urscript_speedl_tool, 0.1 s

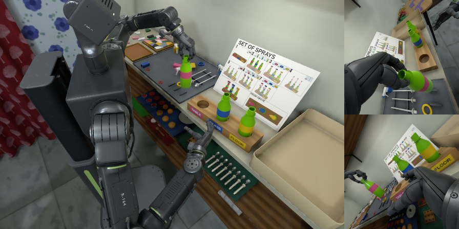R 80 632 561, -35 0 94, 94 0 35, 81, tips 13 -10 103, 18 89 104, 3 90 105, -11 90 102, -24 88 86. L 50 506 889, 0 100 0, -89 1 46, 20, tips 13 -20 105, 20 -52 105, 5 -53 106, -9 -36 47, -18 -35 43. Base. Camera 1569, -3 71 70, 100 4 0

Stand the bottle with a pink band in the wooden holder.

speedl(in_tool([0.000, 0.000, 0.000, 0.00, 0.00, 0.00]), a=5) # right
rq_move(0) # right
set_thumb([0.000, 0.000, 0.000]) # right
set_index([0.000, 0.000, 0.000]) # right
set_middle([0.000, 0.000, 0.000]) # right
set_ring([0.000, 0.000, 0.000]) # right
set_little([0.000, 0.000, 0.000]) # right
speedl(in_tool([0.101, -0.220, -0.012, 0.02, 0.03, 0.40]), a=5) # left
rq_move(239) # left
set_thumb([0.000, 0.000, 0.000]) # left
set_index([0.000, 0.000, 0.000]) # left
set_middle([0.000, 0.000, 0.000]) # left
set_ring([0.000, 0.000, 0.000]) # left
set_little([0.000, 0.000, 0.000]) # left
set_base([0.000, 0.000, 0.00])
